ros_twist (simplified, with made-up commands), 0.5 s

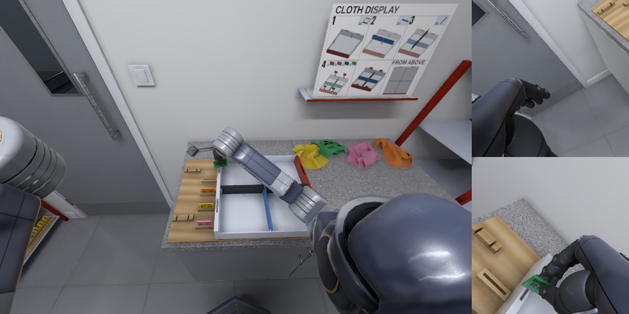R 579 -195 141, 8 -2 -100, 98 -20 8, 0, tips 16 39 124, 24 52 126, 8 52 124, -10 42 56, -22 42 51. L 357 383 263, -1 -1 -100, -94 34 0, 96, tips 15 12 123, 21 -106 124, 4 -106 125, -13 -107 122, -28 -104 102. Base. Head -26 44. Camera 108 -36 645, 64 -32 -70, -44 -90 0

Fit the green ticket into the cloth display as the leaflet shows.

right_twist: {linear: {x: -0.068, y: -0.156, z: -0.002}, angular: {x: -0.04, y: 0.00, z: 0.65}}
right_gripper: {position: 0.000}
right_thumb: {thumb_x: 0.000, thumb_y: 0.000, thumb_z: 0.000}
right_index: {index_x: 0.000, index_y: 0.000, index_z: 0.000}
right_middle: {middle_x: 0.000, middle_y: 0.000, middle_z: 0.000}
right_ring: {ring_x: 0.000, ring_y: 0.000, ring_z: 0.000}
right_little: {little_x: 0.000, little_y: 0.000, little_z: 0.000}
left_twist: {linear: {x: 0.000, y: -0.001, z: 0.000}, angular: {x: 0.00, y: 0.00, z: 0.00}}
left_gripper: {position: 0.096}
left_thumb: {thumb_x: 0.000, thumb_y: 0.000, thumb_z: 0.000}
left_index: {index_x: 0.000, index_y: 0.000, index_z: 0.000}
left_middle: {middle_x: 0.000, middle_y: 0.000, middle_z: 0.000}
left_ring: {ring_x: 0.000, ring_y: 0.000, ring_z: 0.000}
left_little: {little_x: 0.000, little_y: 0.000, little_z: 0.000}
cmd_vel: {linear: {x: 0.000, y: 0.000}, angular: {z: 0.000}}
head: {pan: 0.00, tilt: 0.00}
